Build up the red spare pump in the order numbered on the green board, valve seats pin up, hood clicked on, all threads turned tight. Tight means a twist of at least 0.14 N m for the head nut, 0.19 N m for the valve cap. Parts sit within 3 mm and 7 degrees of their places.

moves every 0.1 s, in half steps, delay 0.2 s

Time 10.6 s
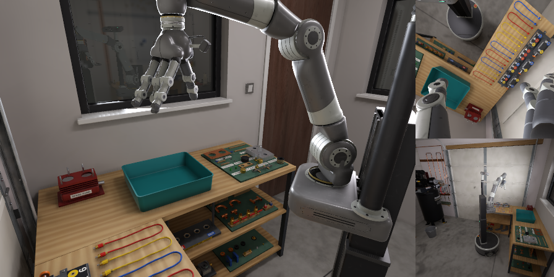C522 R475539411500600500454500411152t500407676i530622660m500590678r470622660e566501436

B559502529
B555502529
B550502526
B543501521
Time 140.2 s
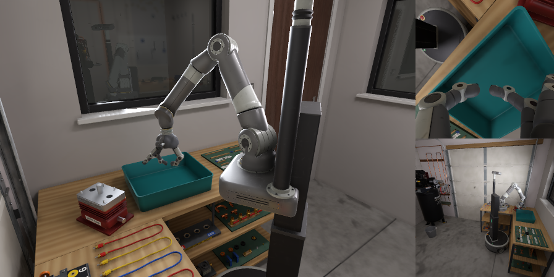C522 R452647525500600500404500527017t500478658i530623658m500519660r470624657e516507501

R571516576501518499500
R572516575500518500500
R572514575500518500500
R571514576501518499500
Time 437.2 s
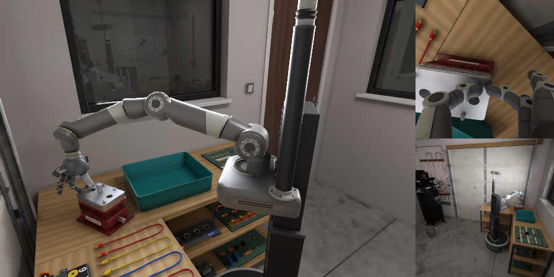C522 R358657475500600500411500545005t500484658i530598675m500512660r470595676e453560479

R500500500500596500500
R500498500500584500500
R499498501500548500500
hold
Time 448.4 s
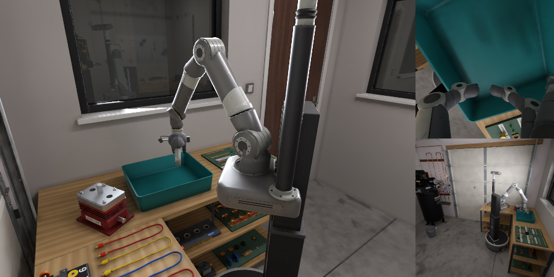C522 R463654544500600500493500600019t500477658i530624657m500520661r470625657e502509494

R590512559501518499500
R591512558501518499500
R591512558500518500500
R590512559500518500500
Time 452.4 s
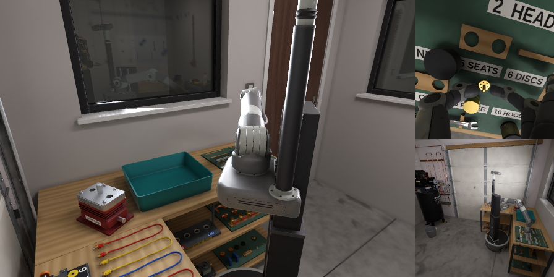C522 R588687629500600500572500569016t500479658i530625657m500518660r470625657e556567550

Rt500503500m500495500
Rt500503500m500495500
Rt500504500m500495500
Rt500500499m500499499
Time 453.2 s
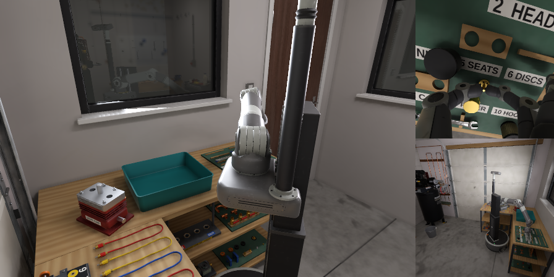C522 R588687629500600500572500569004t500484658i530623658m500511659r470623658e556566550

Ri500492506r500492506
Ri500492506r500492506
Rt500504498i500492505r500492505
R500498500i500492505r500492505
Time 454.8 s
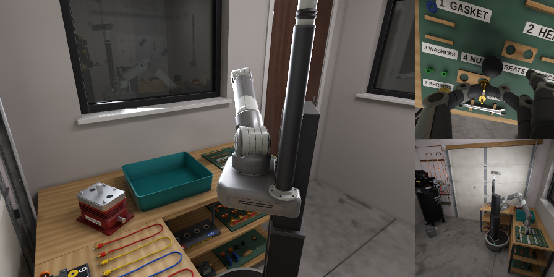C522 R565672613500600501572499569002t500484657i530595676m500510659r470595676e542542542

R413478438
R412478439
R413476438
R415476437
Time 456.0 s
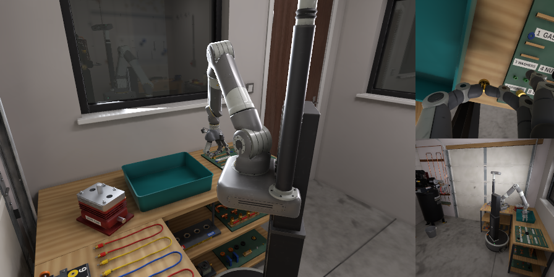C522 R508657571500600501572499569002t500484657i530595676m500510659r470595676e514512509

R415488434
R416492433
R418492431
R416492433
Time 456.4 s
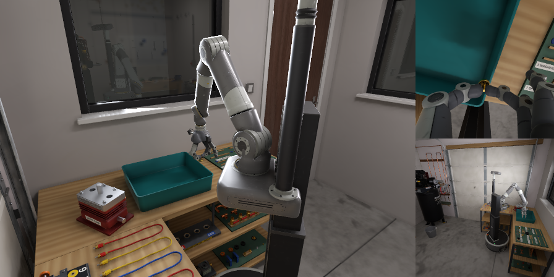C522 R488654556500600501572499569002t500484657i530595676m500510659r470595676e507508497

R416492433
R416492430
R416492430e484498464
R418492431
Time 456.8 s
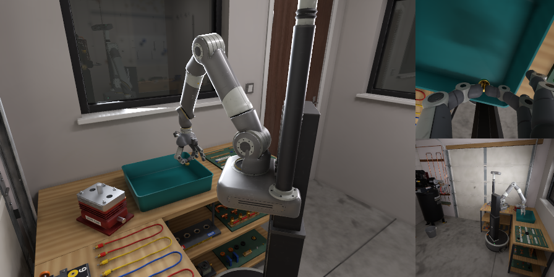C522 R470652540500600500572499569002t500484657i530595676m500510659r470595676e501507487

R418492431
R416492430
R418492428
R418492428
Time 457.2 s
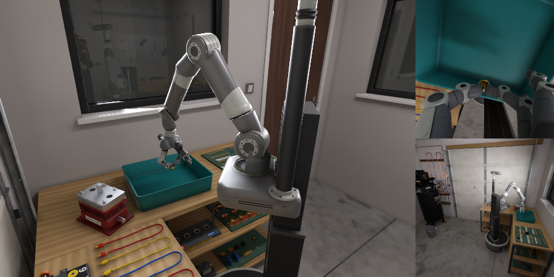C522 R451650524500600500572499569002t500484657i530595676m500510659r470595676e497507478

R421492429
R421490429
R419492427
R418492428
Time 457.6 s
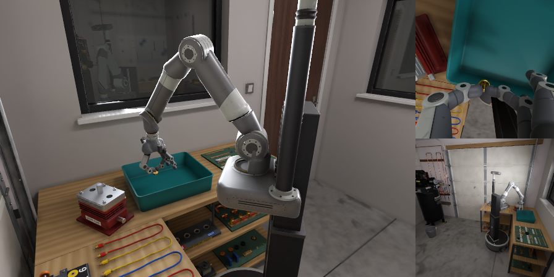C522 R433649508500600500572499569002t500484657i530595676m500510659r470595676e491509470

R421492429
R421492429
R422492427
R421492426
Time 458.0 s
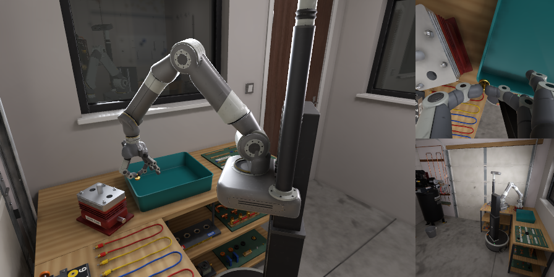C522 R415647492501600500572499569002t500484657i530595676m500510659r470595676e484512462

R426492432
R436494439
R450494453
R465496467
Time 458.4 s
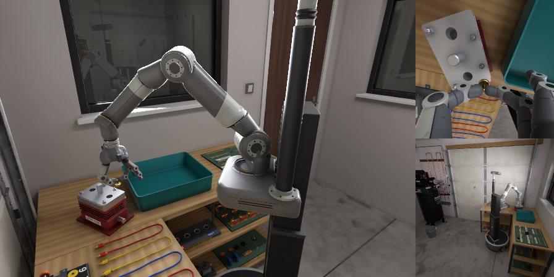C522 R398645476501600500572499569002t500484657i530595676m500510659r470595676e477519454

R483498483
hold
hold
hold
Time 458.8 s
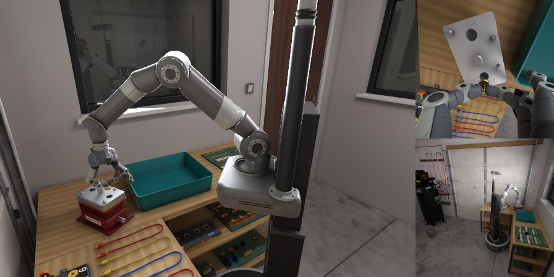C522 R392645469500600500572499569002t500484657i530595676m500510659r470595676e473522450

hold
R500522500
R500542500e483516507
R500544500
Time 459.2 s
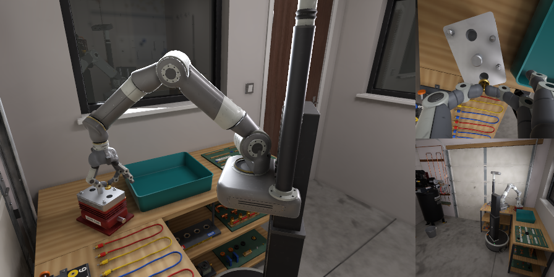C522 R392645470500600500572500570002t500484657i530595676m500510659r470595676e473522451

R499532501
R501522499
R500514500
hold
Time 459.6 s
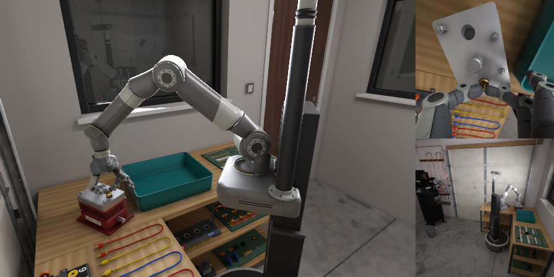C522 R392654470500600500572500569002t500484657i530595676m500510659r470595676e469526452

hold
hold
hold
R500512500
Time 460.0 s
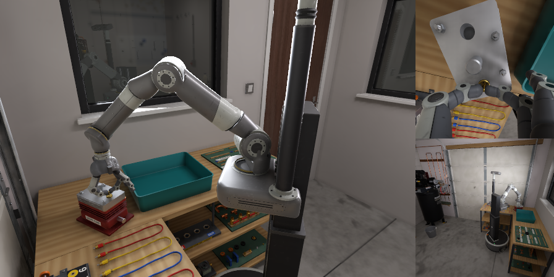C522 R392655470500600500572500570002t500484657i530595676m500510659r470595676e469527452

R500520500t500503499m500495498
R500514500t500501500m500498500
Rt500499500m500501500
Rt500498500m500502500
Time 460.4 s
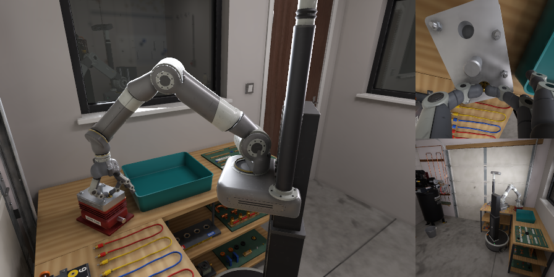C522 R392658470500600500572500569002t500484657i530595676m500510659r470595676e468528452

Rt500496499m500503499
R500500500t500496499m500504499
Rt500498500i500512494m500505500r500512494
Ri500520489m500505501r500520489
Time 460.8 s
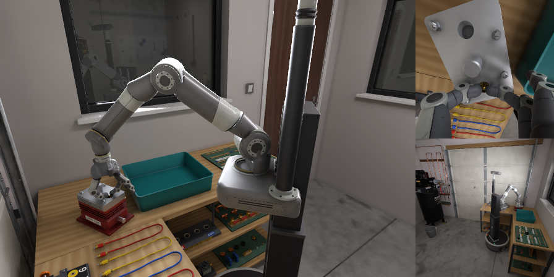C522 R392658470500600500572500569007t500481657i530595676m500512659r470595676e468528452

R503496503i500520488r500520488
R515482516i500516489r500516489
R531468534500502500500t500497500i500511491m500503500r500511491
R549472555500506500500i500508493r500508493
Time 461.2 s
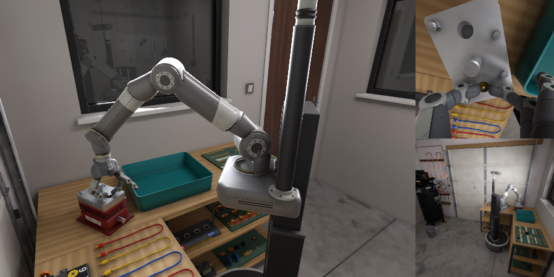C522 R392657470500600500572500570014t500480657i530614665m500517660r470614666e468528452

R564484572500508500500
R570494579500508500500t500499501i500503498r500503498
R573498579500508500500
R575502575499508499500
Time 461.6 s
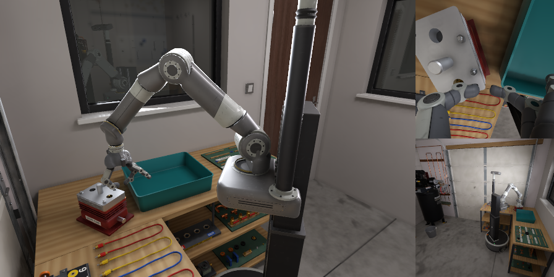C522 R404652484499600500575500566019t500478657i530624658m500520660r470623658e474520456

R576506574500506497500
R575506572501506499500
R576506574500508500500
R578506573500508500500
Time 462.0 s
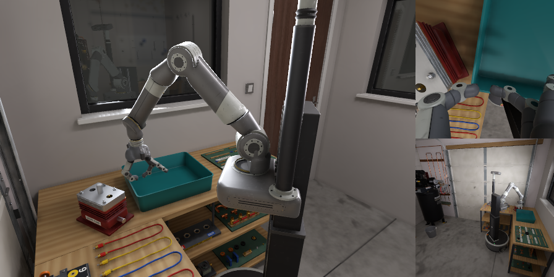C522 R421653501500600500578500562019t500477658i530625657m500520660r470625657e481515464

R579506571501508499500
R579506569501508499500e527490540
R581506567500508500500
R581506567500506500500
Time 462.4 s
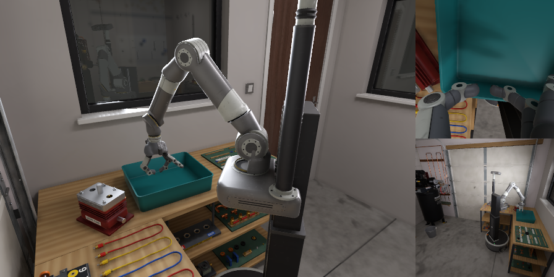C522 R438654517500600500582500557019t500477658i530625657m500520660r470625657e487511472

R582506566500506497500
R583506563500508497500
R584506562500508500500
R587506562500508500500
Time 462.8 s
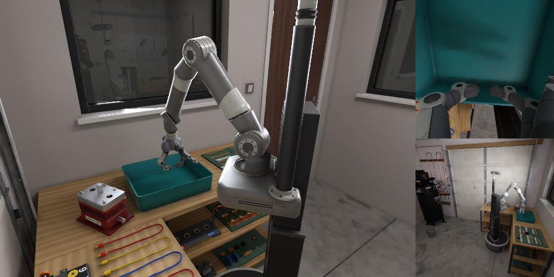C522 R457656532500600500585500553019t500477658i530625657m500520660r470625657e493510481

R587506562501508499500
R586506560501506499500
R589506558500506500500
R590506556500508500500
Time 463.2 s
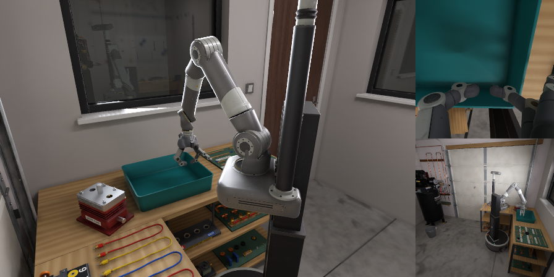C522 R476657546500600500588500548019t500477658i530625657m500520660r470625657e499509490

R590506556501508499500
R589508555501508499500
R592508552500506500500
R593510551500506500500
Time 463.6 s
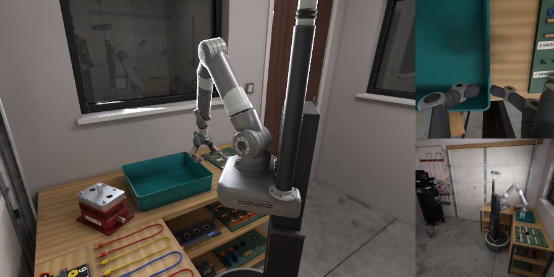C522 R496659559500600500590500543019t500477658i530625657m500520660r470625657e506510499

R592512549501508499500
R591514548501508499500e540516545
R592516547500508500500
R595516547500508500500
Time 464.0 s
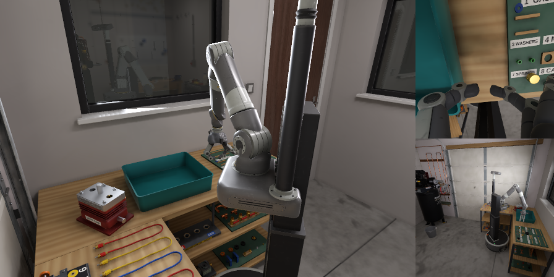C522 R516661571500600500593500538019t500477658i530625657m500520660r470625657e513513509

R595516544501508499500
R594516542501506499500
R595516541501506499500
R598516541500508500500
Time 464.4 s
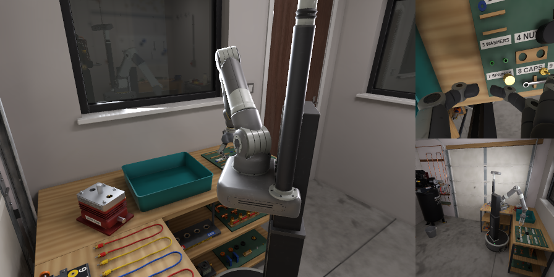C522 R538665581500600500595500533019t500477658i530625657m500520660r470625657e523518520

R597516540500508500500
R597514537501508499500
R596514535503508500500
R589514531503506500500
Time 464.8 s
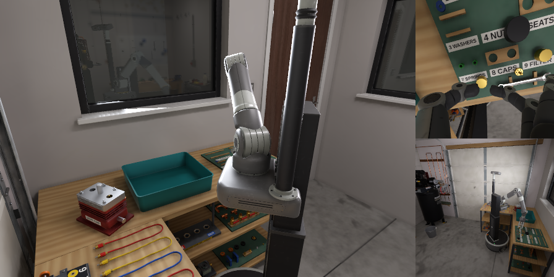C522 R559669590500600499596500527019t500477658i530625657m500520660r470625657e533525529

R581514527501506499500
R561510521
R543506515500504500500
R522502507
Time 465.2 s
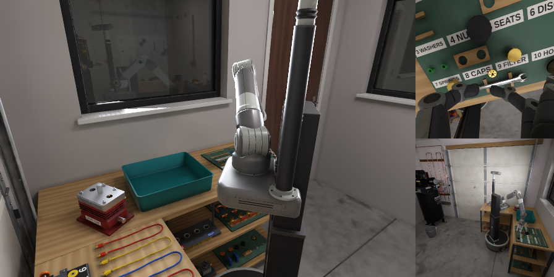C522 R579672597500600500597500522019t500477658i530625657m500520660r470625657e543532536

hold
R497500500501500499500
hold
hold
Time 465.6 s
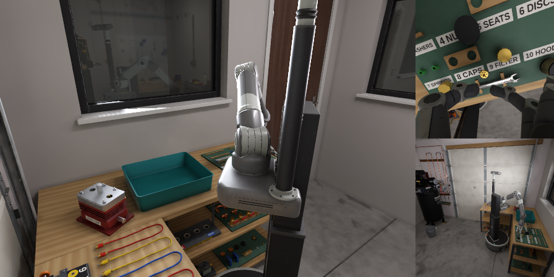C522 R583673598500600500598500521019t500477658i530625657m500520660r470625657e547535537

R500526500
R500552500
R501558501e514534519
R500546503e516528515
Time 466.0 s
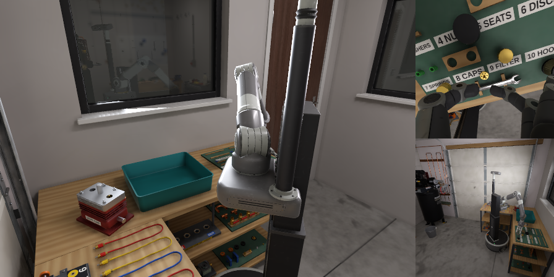C522 R583677598500600500598500521019t500477658i530625657m500520660r470625657e547536538

R500532500e511518509
R499520499e502512506
R500510500
hold
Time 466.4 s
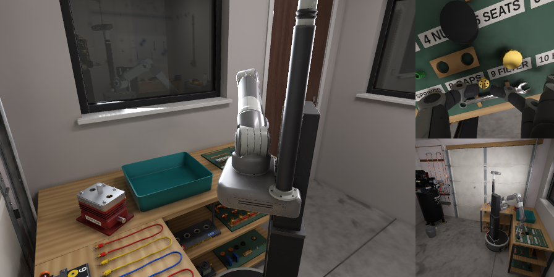C522 R583686599500600500598500521019t500477658i530625657m500520660r470625657e549543542

hold
Rt500505500m500496501
Rt500506500
Rm500495500
Rt500504500m500494500
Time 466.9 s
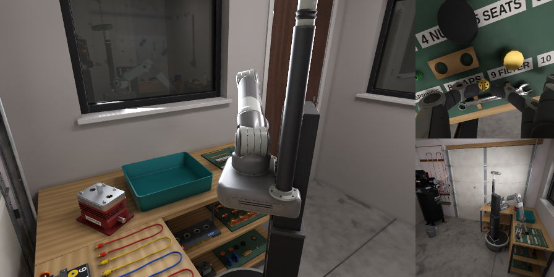C522 R583687599500600500598500521018t500478658i530625657m500520660r470625657e549544542

Rt500503500m500494500
Rt500503500m500495500
Rt500504500m500494500
Rt500500499m500498498
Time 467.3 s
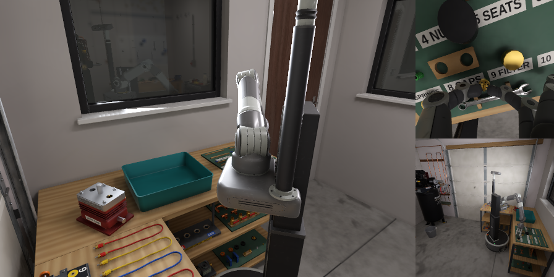C522 R583687599500600500598500521006t500483658i530625657m500513661r470625657e549544542

Rt500501498i500498502m500495497r500498502
Rt500503497i500493506m500493495r500493506
Rt500504497i500491508r500491507
Rt500505497i500491507m500493496r500491507
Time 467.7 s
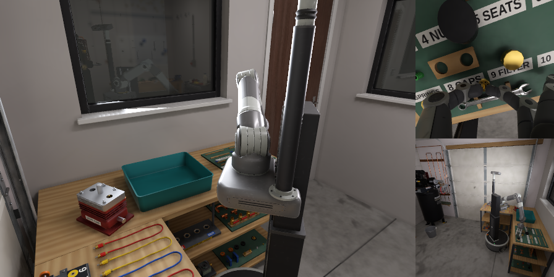C522 R583687599500600500598500521003t500484658i530624658m500511660r470624658e549544542

Rt500505498i500492506r500492506
Ri500493505r500492505
Rr500492505
R499498499r500492505
